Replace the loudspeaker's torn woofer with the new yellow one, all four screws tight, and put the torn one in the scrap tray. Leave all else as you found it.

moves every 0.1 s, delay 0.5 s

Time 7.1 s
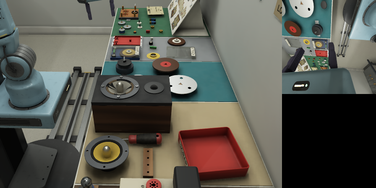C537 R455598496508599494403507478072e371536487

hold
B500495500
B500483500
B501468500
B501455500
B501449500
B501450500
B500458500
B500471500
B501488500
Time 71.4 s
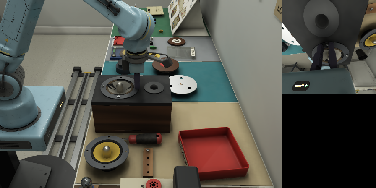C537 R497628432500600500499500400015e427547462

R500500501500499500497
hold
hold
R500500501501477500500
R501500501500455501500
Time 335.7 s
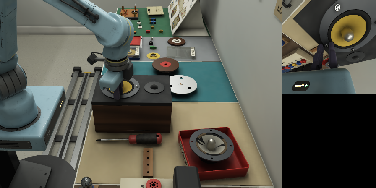C537 R484628422500600500523500597015e411542436

R498501498500449500500
R498501497500447500500
R499500498500447500500
R500500497500446500500
R500500497500445500500
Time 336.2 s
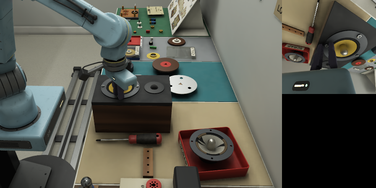C537 R482628421500600500433500574015e409543432

R501500497500446500500e497505483
R502500498500449500500
R503500499500455500500
R502500500500471500500
R501500500500489500492
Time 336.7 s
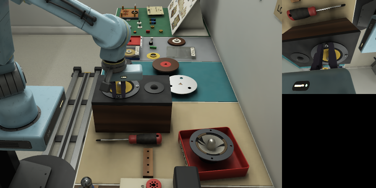C537 R482628420500600500401500485015e408544427

hold
hold
R500500500500500499497
R500500500
R500500500500500500500
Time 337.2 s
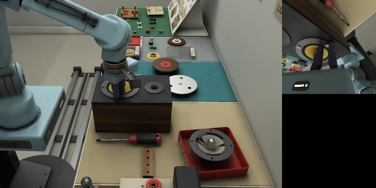C537 R482628419499600500438500421015e407546420

hold
hold
R500500500500523500500
R499500501500545500500
R499500501500553500500
R500500502501554500500
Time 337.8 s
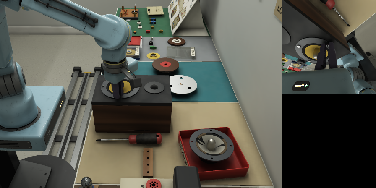C537 R483628420500600500439500421007e407546420

R500500502500555500500
R500500502500554500500e502497510
R500500502500554500500
R501500501500553500500
R501500501500552500500
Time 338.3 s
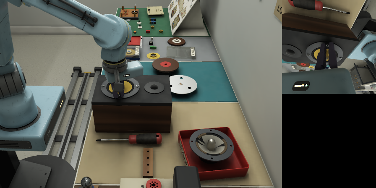C537 R482628420500600500404500472007e408545424

R501500501501552500500
R501500501501551500500
R502500501500552501500
R502500500500552501500
R502500500500552500500
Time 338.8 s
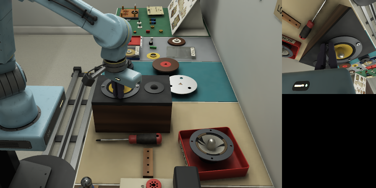C537 R483628421500600500425500566007e409543431

R502500500500552500500e502500504
R502500500501551500500
R501500499501552500500
R501500499500553500500
R501500499500552500500
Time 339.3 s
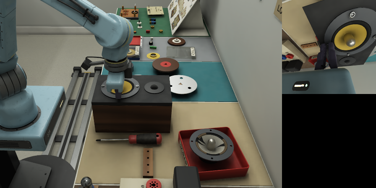C537 R483628421500600500512500599007e411542435

R501500499501552500500
R500500499501551500500
R500500498500552500500
R500500498500552500500
R500500499501552500500e501500502
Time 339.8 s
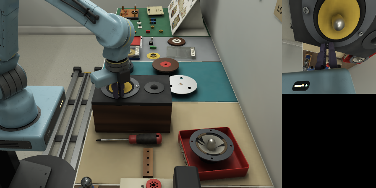C537 R484628421500600499589500546007e412542438

R499500499501552500500
R499500499500552499500
R499500499500552499500
R499500499500552500500
R499500500501552500500
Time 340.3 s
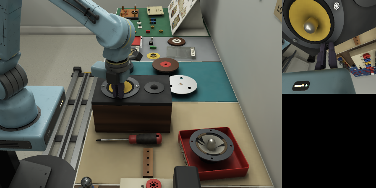C537 R484628420500600499588500453007e414542442

R499500500500542499500
R499499500500522499500
R500499500500507500508
hold
hold
